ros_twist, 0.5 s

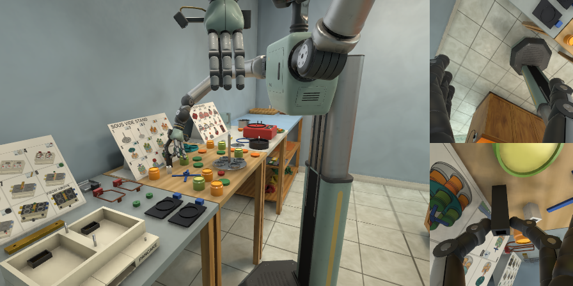R 612 -271 72, 33 36 -87, -74 67 0, 21, tips 0 -21 145, 23 97 134, 0 18 147, -23 97 134. L 367 423 461, 0 0 -100, 0 -100 0, 126, tips 0 76 145, 23 -74 147, 0 -74 147, -23 -74 147. Base. Camera 407 926 466, -3 -96 -27, -100 4 -2

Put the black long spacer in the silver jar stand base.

right_twist: {linear: {x: 0.000, y: 0.001, z: 0.023}, angular: {x: 0.00, y: 0.00, z: 0.00}}
right_gripper: {position: 0.003}
right_thumb: {thumb_x: 0.000, thumb_y: 0.028, thumb_z: -0.010}
right_index: {index_x: 0.000, index_y: -0.024, index_z: 0.019}
right_middle: {middle_x: 0.000, middle_y: -0.036, middle_z: -0.017}
right_ring: {ring_x: 0.000, ring_y: -0.024, ring_z: 0.019}
left_twist: {linear: {x: 0.000, y: 0.000, z: 0.000}, angular: {x: 0.00, y: 0.00, z: 0.00}}
left_gripper: {position: 0.126}
left_thumb: {thumb_x: 0.000, thumb_y: 0.000, thumb_z: 0.000}
left_index: {index_x: 0.000, index_y: 0.000, index_z: 0.000}
left_middle: {middle_x: 0.000, middle_y: 0.000, middle_z: 0.000}
left_ring: {ring_x: 0.000, ring_y: 0.000, ring_z: 0.000}
cmd_vel: {linear: {x: 0.000, y: 0.000}, angular: {z: 0.000}}
